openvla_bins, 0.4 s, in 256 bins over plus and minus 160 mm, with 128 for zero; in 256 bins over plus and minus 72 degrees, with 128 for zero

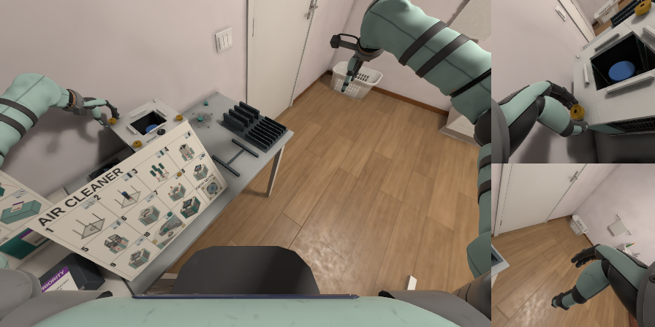R 322 -258 537, 0 60 80, 54 -67 50, 69, tips 12 -2 104, 18 80 105, 3 80 105. L -500 -160 631, -1 58 82, -20 80 -56, 34, tips 13 -16 104, 18 -63 105, 3 -62 105. Base. Head 0 52. Camera 620, 0 -57 -82

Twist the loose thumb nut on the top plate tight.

128 128 128 128 128 128 217 128 128 128 128 128 128 128 128 128 128 128 128 128 85 66 109 128 128 128 128 128 128 128 128 128 128 128 128 128 128
